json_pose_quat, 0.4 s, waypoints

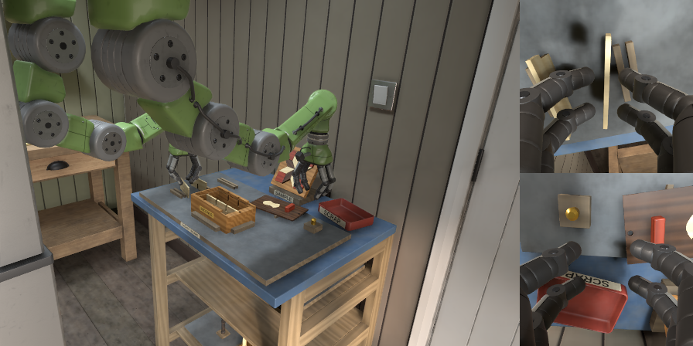R 650 -134 919, 0 0 -100, -3 100 0, 41, tips 18 -29 147, 18 29 147, -18 29 147, -18 -29 147. L 482 276 871, 0 0 -100, -95 32 0, 20, tips 18 18 147, 18 -18 147, -18 -18 147, -18 19 146. Base. Camera -212 -707 1347, 69 63 -35, 69 -72 5
{"right": {"position": [0.650, -0.134, 0.919], "rotation": [0.001, 0.016, -1.000, 0.002], "gripper": 0.041, "thumb": [0.018, -0.029, 0.147], "index": [0.018, 0.029, 0.147], "middle": [-0.018, 0.029, 0.147], "ring": [-0.018, -0.029, 0.147]}, "left": {"position": [0.482, 0.276, 0.871], "rotation": [0.000, 0.583, -0.813, 0.001], "gripper": 0.020, "thumb": [0.018, 0.018, 0.147], "index": [0.018, -0.018, 0.147], "middle": [-0.018, -0.018, 0.147], "ring": [-0.018, 0.019, 0.146]}, "base": [0.000, 0.000, 0.000]}

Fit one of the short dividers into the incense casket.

{"right": {"gripper": 0.042, "thumb": [0.018, -0.029, 0.146]}, "left": {"position": [0.482, 0.276, 0.856], "gripper": 0.006, "thumb": [0.018, 0.010, 0.147], "index": [0.018, -0.011, 0.147], "middle": [-0.018, -0.011, 0.147], "ring": [-0.018, 0.013, 0.146]}}
